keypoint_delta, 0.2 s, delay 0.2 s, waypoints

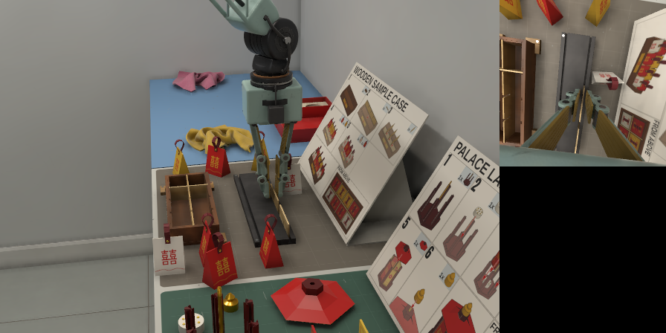R 36 607 1297, 0 100 0, 99 0 14, 16. Camera 651, -1 40 92, 100 3 0

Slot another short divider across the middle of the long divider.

R499499500517501502486500498
